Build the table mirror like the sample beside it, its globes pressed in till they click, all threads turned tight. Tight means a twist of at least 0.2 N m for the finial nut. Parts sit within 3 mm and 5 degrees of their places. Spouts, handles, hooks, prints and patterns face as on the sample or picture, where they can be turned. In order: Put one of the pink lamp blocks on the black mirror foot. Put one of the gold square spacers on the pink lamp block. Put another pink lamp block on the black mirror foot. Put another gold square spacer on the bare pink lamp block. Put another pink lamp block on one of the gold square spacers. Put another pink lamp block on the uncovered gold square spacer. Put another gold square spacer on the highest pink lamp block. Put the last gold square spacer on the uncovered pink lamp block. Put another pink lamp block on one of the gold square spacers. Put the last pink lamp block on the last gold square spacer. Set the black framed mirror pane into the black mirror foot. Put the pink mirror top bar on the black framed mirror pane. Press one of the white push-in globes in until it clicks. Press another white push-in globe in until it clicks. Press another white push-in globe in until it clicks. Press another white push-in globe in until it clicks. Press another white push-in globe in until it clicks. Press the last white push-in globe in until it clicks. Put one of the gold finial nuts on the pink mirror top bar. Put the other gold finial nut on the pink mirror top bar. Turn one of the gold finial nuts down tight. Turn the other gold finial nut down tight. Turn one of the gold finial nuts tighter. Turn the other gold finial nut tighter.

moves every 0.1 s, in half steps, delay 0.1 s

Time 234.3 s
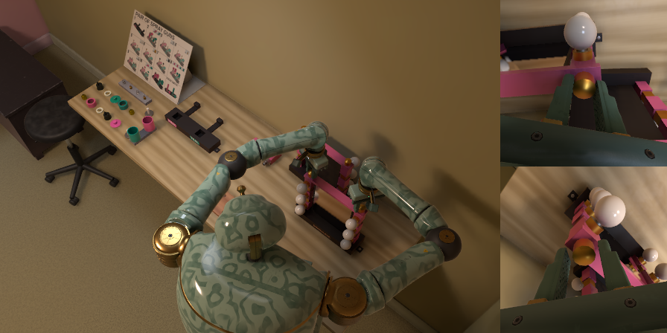C553 R587845457500600500407500464034e623788394 L549846494502600500462500593023e480793467

R497500497500392500500 L497498497500616502500
R499498498500392500500 L497498497502616500500
R498498500500392500500 L497498497502614500500
R496498499500392500500 L497498497502614500500
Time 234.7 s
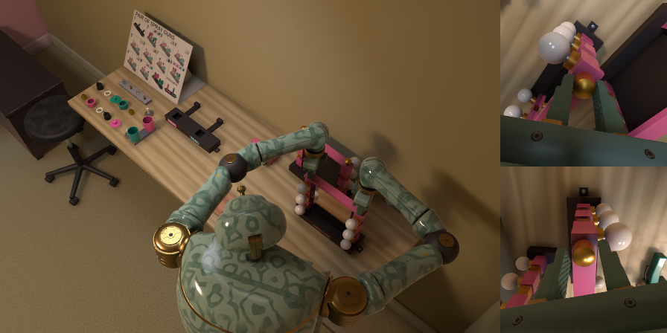C553 R587845457500600501459501409034e623793395 L549846493502600500543499590023e480796466

R497498497500392500500 L497498497502614500500
R499498498500392500500 L496498499500614500500
R499500498500392500500 L496498499500614500500
R499500498502392500500 L496498499500614500500
